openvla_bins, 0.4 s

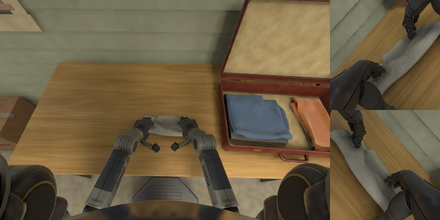R 95 115 785, 0 43 90, -30 -86 41, 92, tips 15 -7 124, 21 101 126, 3 100 125, -13 101 122, -28 99 105. L -87 117 781, 0 42 91, -32 86 -40, 91, tips 15 6 124, 21 -99 126, 4 -99 126, -13 -100 122, -28 -98 106. Base. Head 1 60. Camera 1560, 0 -50 -87

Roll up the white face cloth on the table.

127 125 132 119 127 129 253 128 125 127 128 130 127 128 131 128 128 131 127 128 130 127 129 125 132 119 128 128 255 128 130 128 128 124 127 128 125 128 128 125 128 128 126 127 128 128 128 128 128
